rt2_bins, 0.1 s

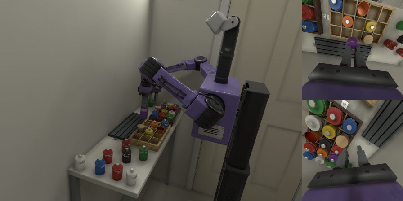R 496 -334 126, -1 -5 -100, 73 68 -4, 30. L 464 -79 189, 0 0 -100, -3 100 0, 15. Base. Camera 38 1038 677, 31 -88 -36, -93 -36 9

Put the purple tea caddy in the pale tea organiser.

0 133 118 126 127 127 118 174 126 122 117 128 128 128 231 128 128 128
